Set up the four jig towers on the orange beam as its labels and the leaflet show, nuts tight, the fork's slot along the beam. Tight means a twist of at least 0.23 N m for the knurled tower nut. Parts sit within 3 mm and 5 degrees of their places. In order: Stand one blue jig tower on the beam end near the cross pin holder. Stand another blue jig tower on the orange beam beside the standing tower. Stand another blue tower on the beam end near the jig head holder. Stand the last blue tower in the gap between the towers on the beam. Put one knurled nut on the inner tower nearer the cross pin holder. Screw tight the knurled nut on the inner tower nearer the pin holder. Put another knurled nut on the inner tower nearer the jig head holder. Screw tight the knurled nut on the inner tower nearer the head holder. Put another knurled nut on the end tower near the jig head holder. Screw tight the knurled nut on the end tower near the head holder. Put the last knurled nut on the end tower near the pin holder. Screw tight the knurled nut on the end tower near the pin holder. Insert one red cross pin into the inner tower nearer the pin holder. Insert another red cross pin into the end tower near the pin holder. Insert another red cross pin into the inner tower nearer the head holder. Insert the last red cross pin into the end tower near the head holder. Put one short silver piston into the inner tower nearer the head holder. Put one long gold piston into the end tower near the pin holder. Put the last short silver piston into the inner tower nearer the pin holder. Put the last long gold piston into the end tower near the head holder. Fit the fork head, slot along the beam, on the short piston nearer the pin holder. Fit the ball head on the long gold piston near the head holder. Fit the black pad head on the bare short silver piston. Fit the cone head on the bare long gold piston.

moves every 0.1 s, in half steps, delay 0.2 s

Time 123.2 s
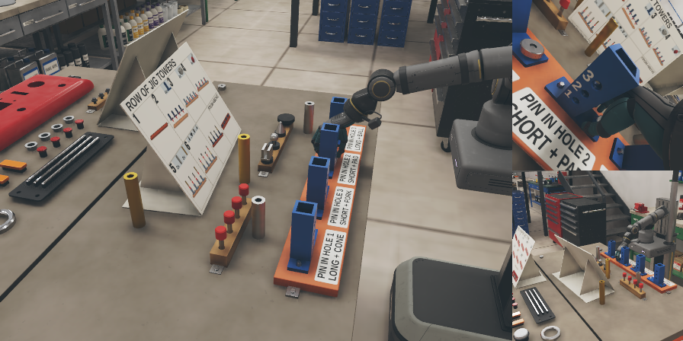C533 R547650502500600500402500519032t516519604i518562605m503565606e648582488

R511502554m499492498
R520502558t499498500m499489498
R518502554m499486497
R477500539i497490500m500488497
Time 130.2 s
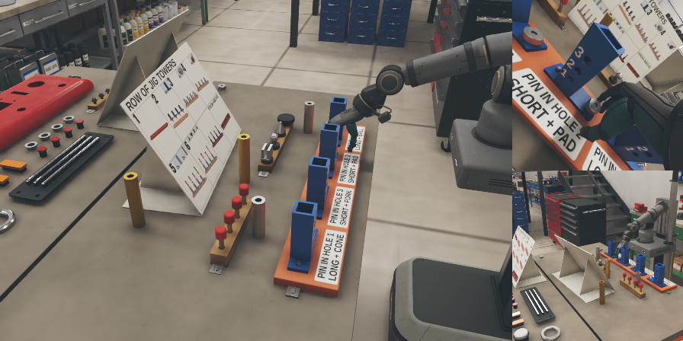C533 R550649509501600499402501519047t513511604i515576605m500563605e649577492

Ri501487498m503503500
Ri502504501m500497500
Ri503510502m499495500
Ri502511502
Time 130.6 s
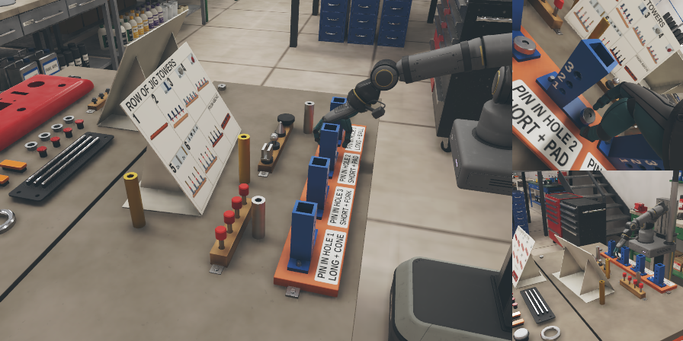C533 R546646508501600499402501518042t513511604i515557603m505572606e647578492

Rm499498500
hold
hold
R499500505
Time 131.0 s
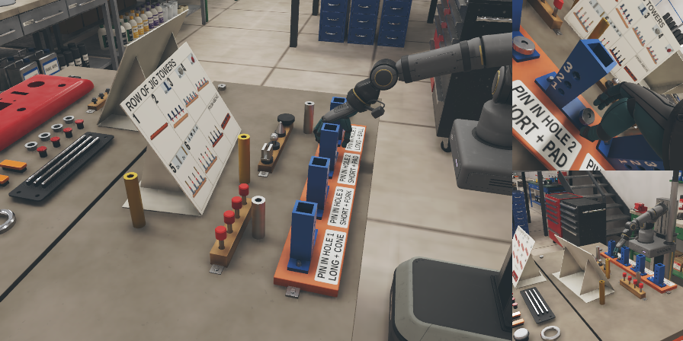C533 R546646508500600499402501518045t513511604i517568605m503568606e646577492

hold
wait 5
R499496503t500495500i500505500m500505500
R500492504
R502476508
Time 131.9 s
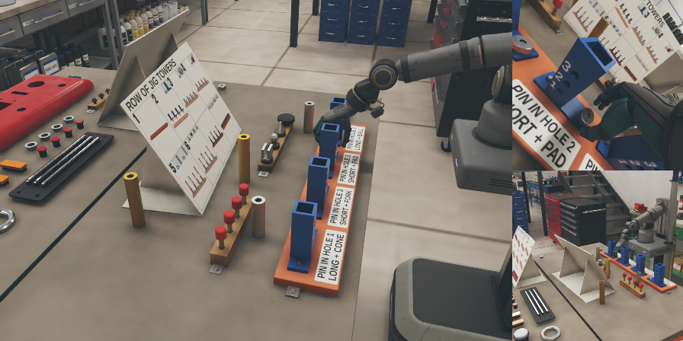C533 R546646509500600499402501518045t513510604i517568605m503568606e646577493

R505456516500498500500e510488506
R510430533500492500500
R515408554500488500500
R521396571500484500500
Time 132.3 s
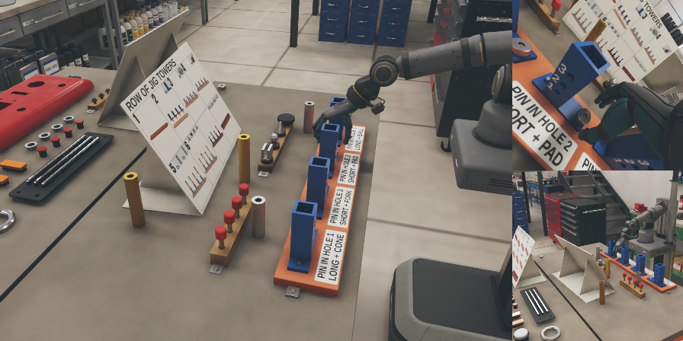C533 R547641510500600499402500518055t513506604i517572605m503573605e648575494

R527396584500482500500
R529414597500482500500e523446566
R533438606500482500500
R536470616500482500500
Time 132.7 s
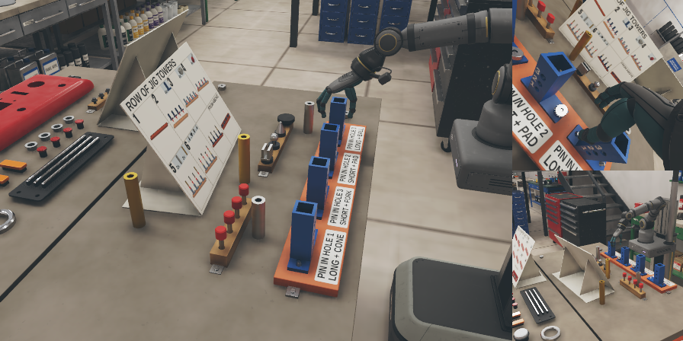C533 R550625521500600499400500509055t513506604i517573605m503573605e652565504

R538498624500482500500
R538530624500482500500
R535556619502482499500
R535576610502482499500e475490564
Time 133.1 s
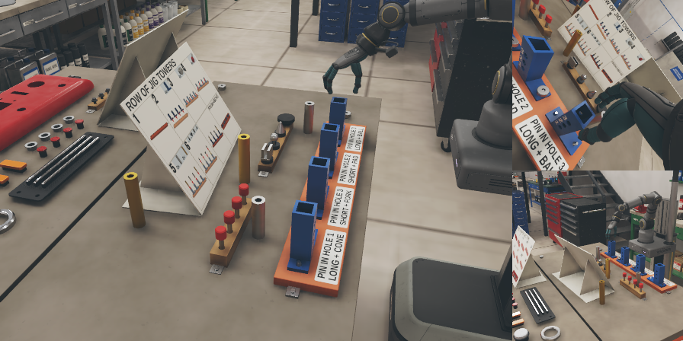C533 R556620540500600499400500498055t513506604i517573605m503573605e654558517

R533584606502482499500e460502549
R533588603500482500500e446512539
R531588603500482500500e434522534
R529584597501482502500e429528533
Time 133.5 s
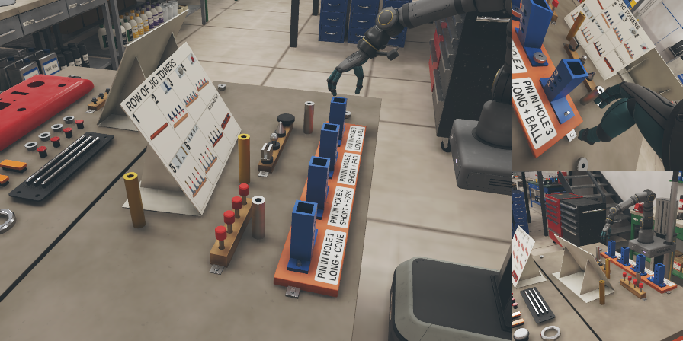C533 R562632558500600500401500488055t513506604i517573605m503573605e649557527

R526578587501484502500
R520568565
R514554543500494500500
R508534521
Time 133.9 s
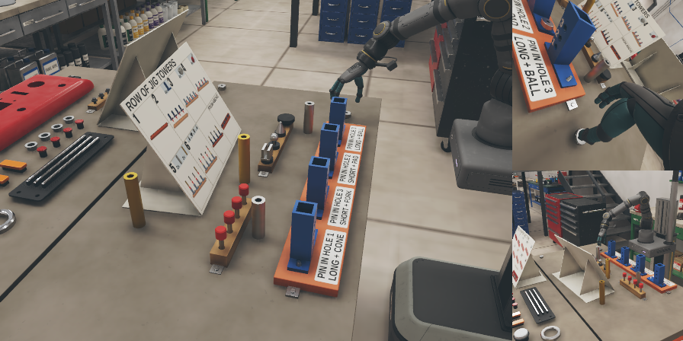C533 R567646573500600500402500478055t513506604i517573605m503573605e638562532

R503518510
hold
hold
hold
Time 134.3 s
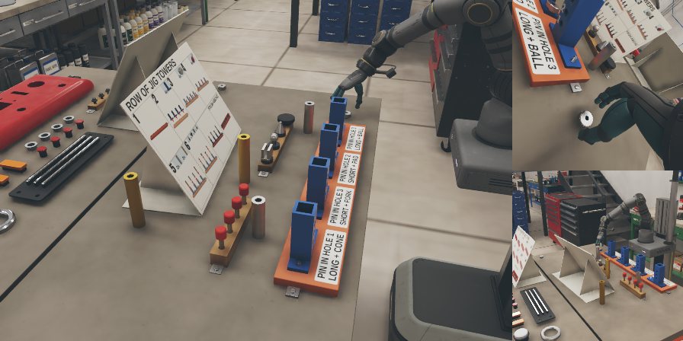C533 R568652577500600500403500476055t513506604i517573605m503573605e634564534

hold
hold
R500498500
R499498498
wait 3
R501516502t500504500i500497500m500497500
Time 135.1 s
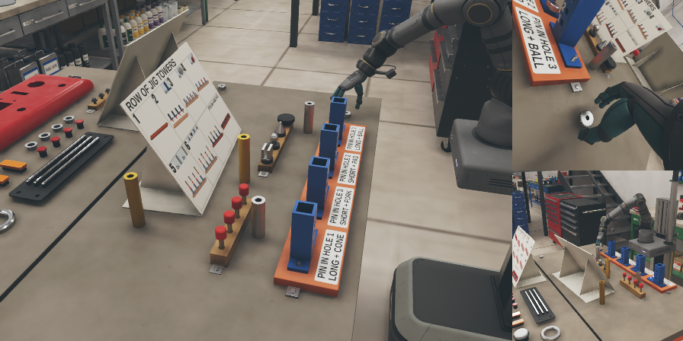C533 R568652577500600500403500476055t513506604i517573605m503573605e635564534

R499530503t500510500i500491500m500491500
R499534503t500513500i500488500m500488500
R499526503t500512500i500488500m500488500
R500516500t500510500i500488500m500487500
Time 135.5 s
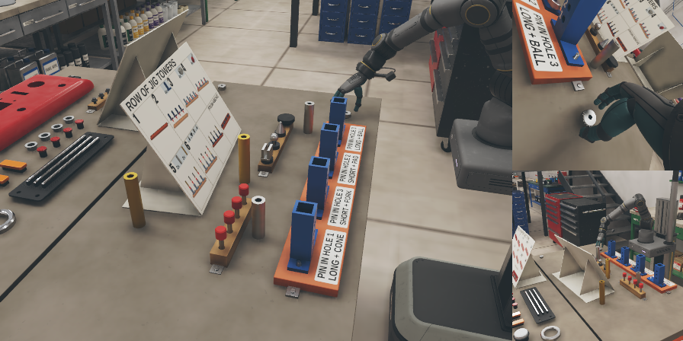C533 R568655577500600500403500476040t513513604i517565605m503566606e633565534

Rt500509500i500489500m500489500
Rt500501500i500497500m500494499
Rt500502499i500497499m500499499
Rt501509498i500494498m500497498
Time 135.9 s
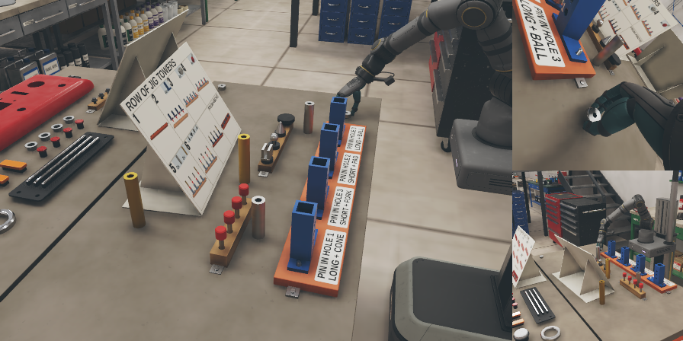C533 R568657577500600500403500476024t513520605i517556606m503555606e632566535

R501500502t501516496i500490497m500496498
R501492502t501517496i500490497m500495498
R501480502t501517495i499488497m501493498
R500464500
R500452500
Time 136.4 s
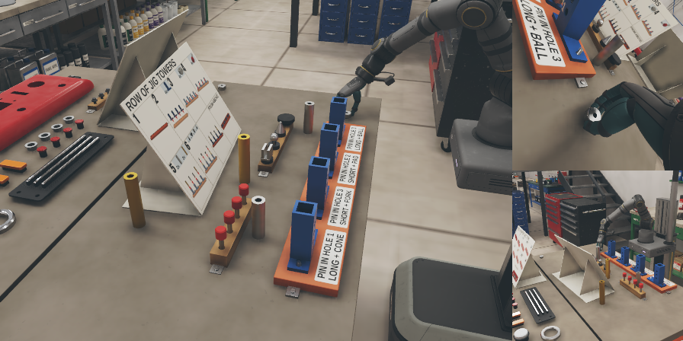C533 R568657577500600500403500476022t513521604i518556605m503555605e632566535

R500460500
hold
hold
hold
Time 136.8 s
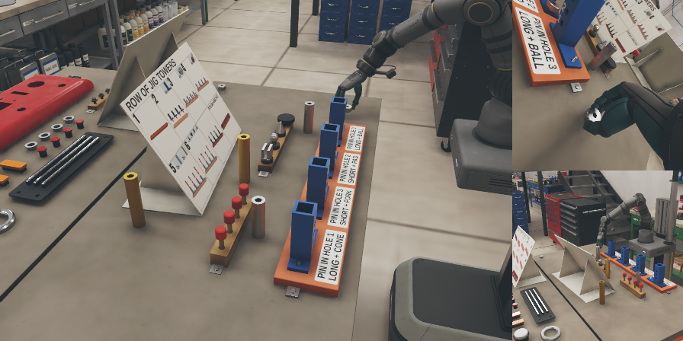C533 R568650577500600500403500476022t512521604i518555606m504555606e636563534

hold
R487490470500492500500e504500486
R475480438500484500500e510496478
R461470402500476500500e517494469
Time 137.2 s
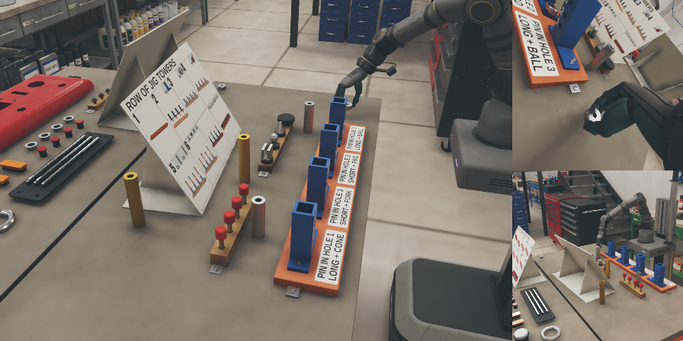C533 R568650576500600500403500476022t512521604i518555606m504555606e636563534

R455466385500472500500
R453468381498470501500
R458474390498472501500
R469492421497480499500
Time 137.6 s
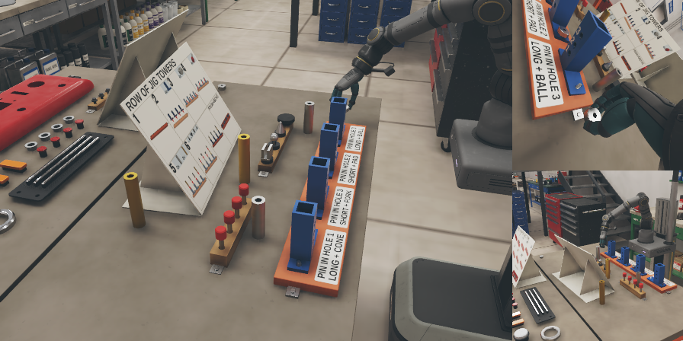C533 R561645559500600500408500462022t512521604i518555606m504555606e639562529

R479508449499488498500
R491514477
R495508491498498501500
Rt503517496i500488496m500494498
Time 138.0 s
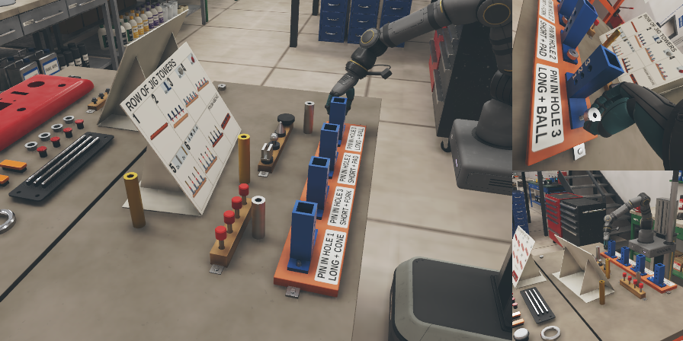C533 R557645548501600500411500454022t512521604i518555606m504555606e638563527

hold
R501500502
hold
hold
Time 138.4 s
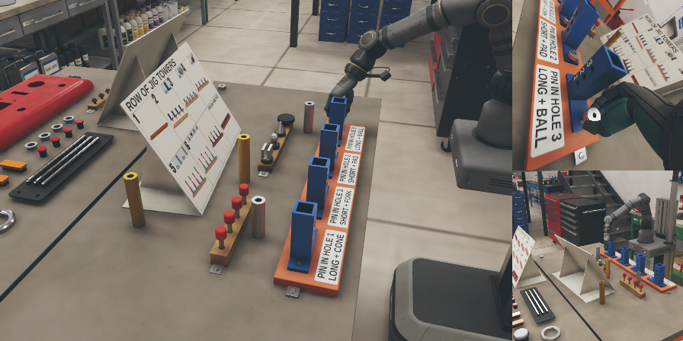C533 R556645548500600499412500453022t514521605i518555606m503554606e638563527

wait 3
R499500503502500499500
R499504503501500497500
R499508503
R499512503
R499512503
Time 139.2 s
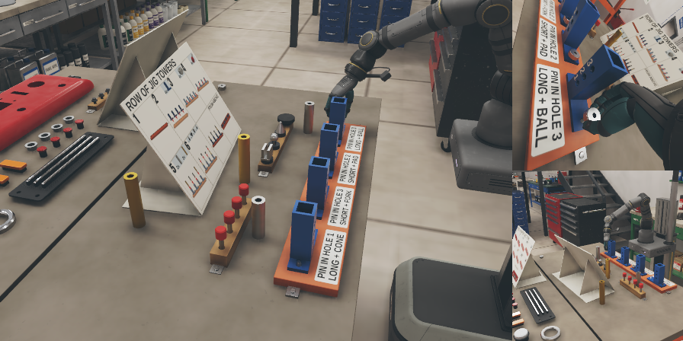C533 R557646548501600499412500453022t514521605i519555606m503554606e637563527

R501514502500506500500
R501510502500538500500e514494480
R501506502502574499500e534488464
R501502502502602499500
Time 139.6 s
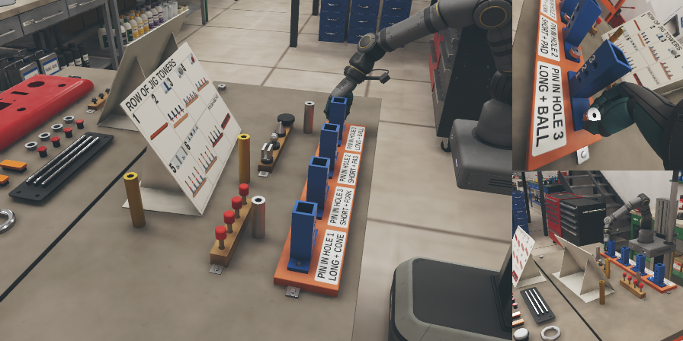C533 R556648548501600499411501455022t514521605i519555606m503554606e637564526

R501498502502608499500e538506422
R501496502501580502500
R500496500501546502500t501517495
hold
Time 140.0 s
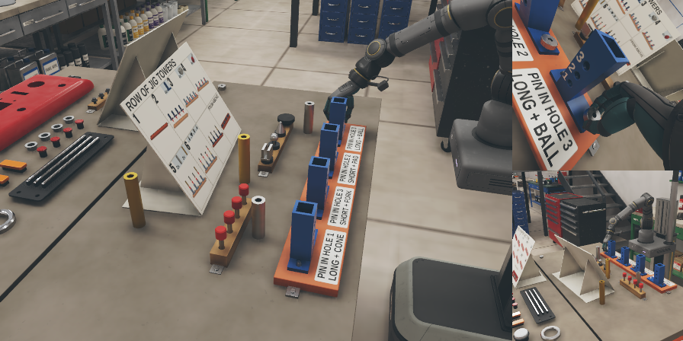C533 R557649548502600499400503506021t514521605i519555606m503555606e642564516

hold
hold
hold
Rt500508498i499494498m500497499
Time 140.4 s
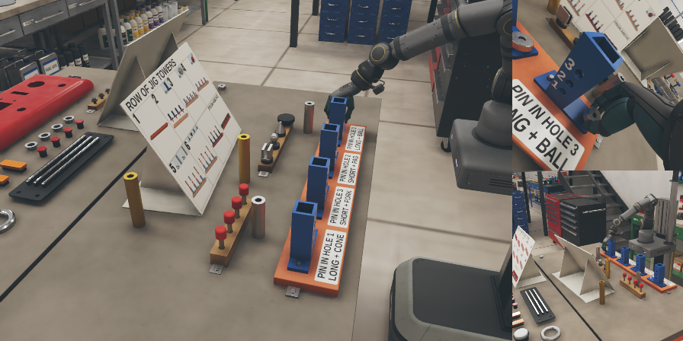C533 R557648548501600499402501519021t513521605i519555606m503555606e643564513

Rt500499500i500499500m500499500
Ri500501500m500501500
Rt500499500i500502500m500502500
Rt500499500i500502500m500503500
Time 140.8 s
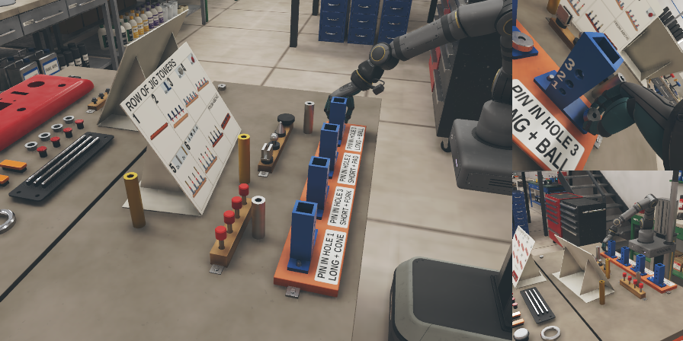C533 R557648548501600499402501519024t513519605i519556606m503555606e643564513

Rt500498500i500503500m500503500
Rt500495500i500506500m500507500
Rt500497500i499505500m500505500
hold
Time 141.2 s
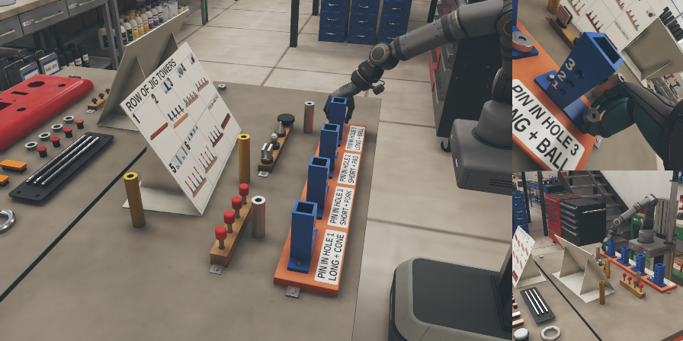C533 R557648548501600499402502519030t513517605i519560606m503559606e643564513

Rm500501499
R500500496501500502500
R500502484t500501500
R510504473502500503500
R529502467i500499500
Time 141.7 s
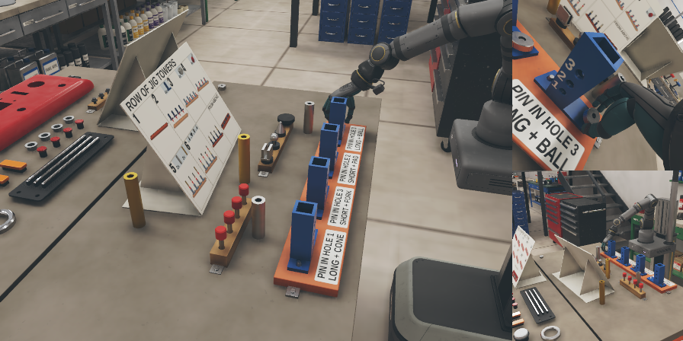C533 R557648547501600499402501519035t513515605i518563606m503563605e643564513

R532502476
R522500498m500498500
R512502523m500493499
R508502544m500489499
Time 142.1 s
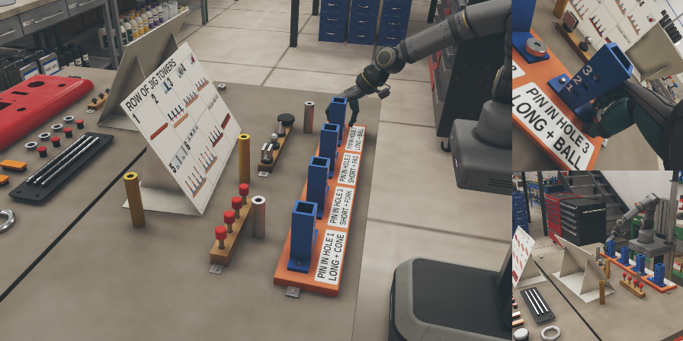C533 R560649543499600500402499519038t513516605i518562606m503571606e648562513

R514502555m500487498
R524502556m500485498
R502500547i498494499m500485497
R451498531i498488499m500492498e446532488
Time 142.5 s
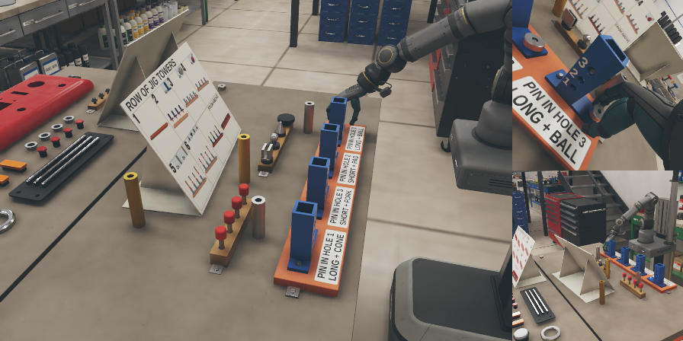C533 R560649548499600500402499519040t513516605i519571606m503567606e647561517

R427500513i499488498m500502500e433546472
R445502493i500495499m500506501
R479504476i500501500
R494500459
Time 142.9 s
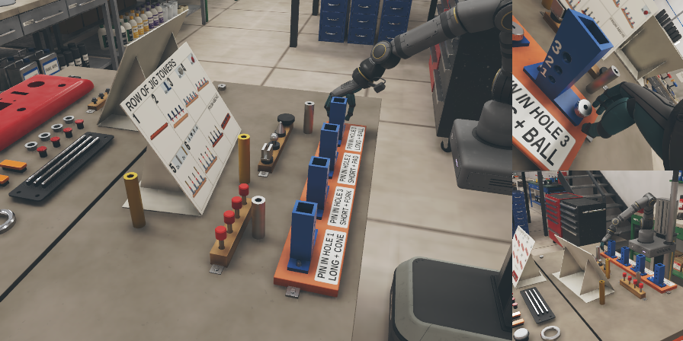C533 R554649553500600500402500519031t513516605i517560605m504558604e639566515

R490500455
R480500454t508504500
R500500461t511508500
R543498467t511513499
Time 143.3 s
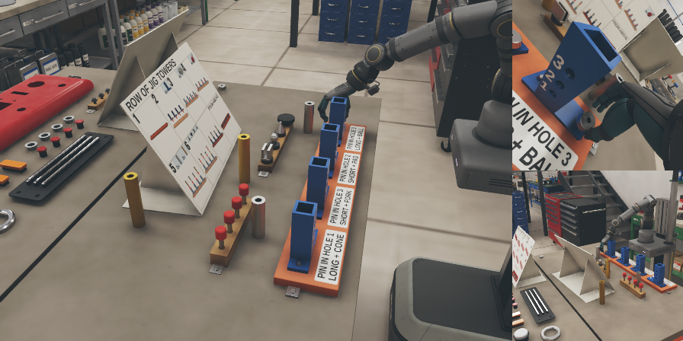C533 R553649548500600500402500519042t505508604i517562605m504562605e640566512

R570500484t505511499
R558500503t499502500
R527502526t497498500
R511502547e493494520
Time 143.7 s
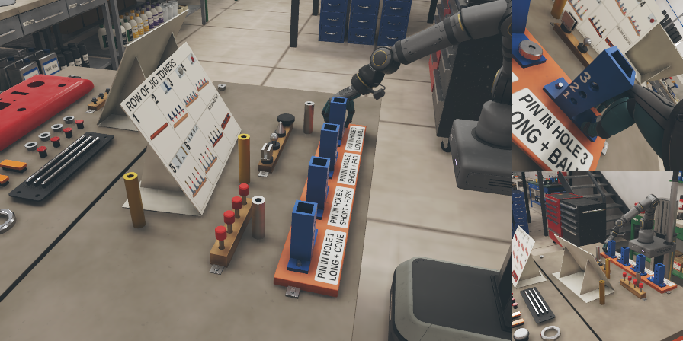C533 R559649542499600500402499519032t516519604i517562605m504565605e648562513

R516502558t498498500m499491499
R525502557m498488498
R501502548m499487499
R449500532i499488499m499493499
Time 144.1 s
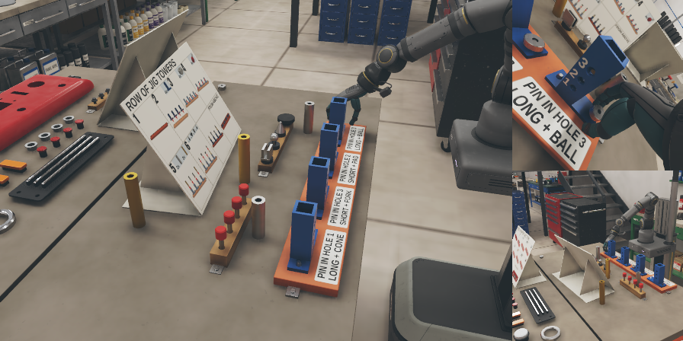C533 R560649548499600500402499518041t513516604i519571606m504568606e647561517

R425502512i500488499m500501500
R445504493i500496500m500504500
R480502474i500501501
R494498459
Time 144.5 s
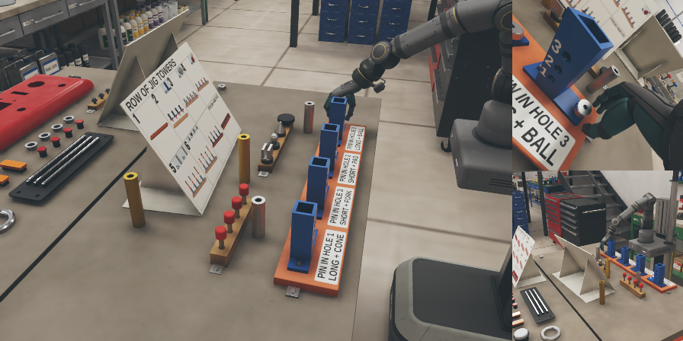C533 R554649553500600500402500519032t513516604i518560605m503560605e639565516

R490500452i500502500
R478500455t508504501e498518469
R498500462t511508501e511506475
R544498469t510513500e548480490
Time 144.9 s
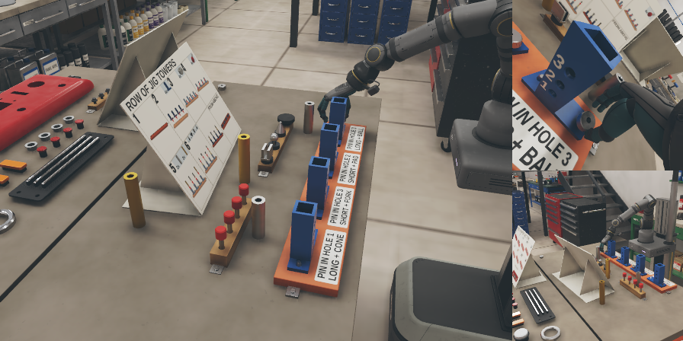C533 R553649548500600500402500519043t505507604i518562605m503563605e640566513

R571500483t505511499
R558500503t499502499
R527502526t497498500
R511504547
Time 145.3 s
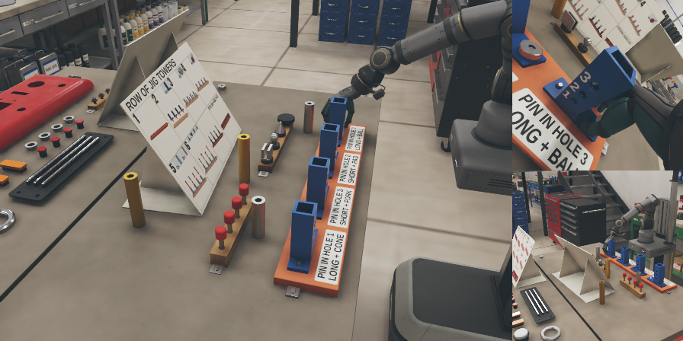C533 R559649542499600500402499519033t516519604i518563605m503565605e648562512

R516502558m499491499
R525502557m499487499
R501502548i499493499m500487498
R449500532i498487499m500493499
